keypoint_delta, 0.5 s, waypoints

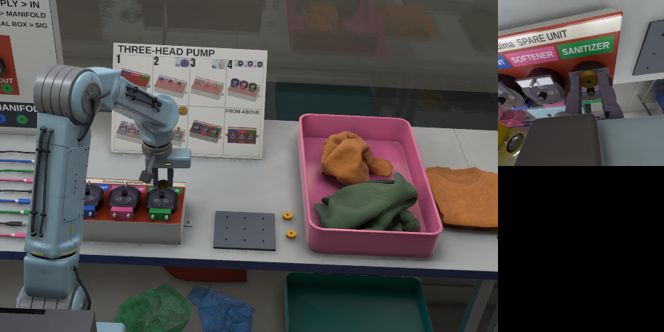R -160 1057 1295, 0 100 0, 100 0 5, 22. Camera 1177, 3 61 79, 100 -5 0

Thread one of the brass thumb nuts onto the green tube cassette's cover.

R506501511533500518468500478
